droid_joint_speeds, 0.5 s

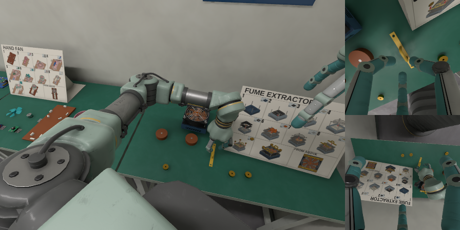R joints 117 20 -85 92 -109 128 121, 448 -57 433, 0 0 -100, 0 100 0, 142, tips 0 -82 147, 71 41 147, -71 41 147. L joints 72 31 -86 99 -140 106 -36, 488 134 73, 0 0 -100, 34 -94 0, 31, tips 0 23 147, 20 -12 147, -21 -12 147. Torso joints 390. Base. Head 38 46. Camera 90 50 646, 54 43 -72, 62 -79 0

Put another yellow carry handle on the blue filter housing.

[0.00, 0.00, 0.00, 0.00, 0.00, 0.00, 0.00, 0.00, 0.000, 0.000, 0.000, 0.000, 0.000, 0.000, 0.000, 0.000, 0.000, -0.14, -0.03, -0.03, -0.10, -0.06, -0.14, 0.02, 0.78, 0.000, 0.000, 0.000, 0.000, 0.000, 0.000, 0.000, 0.000, 0.000, 0.000, 0.000, 0.000, 0.000, 0.00, 0.00]
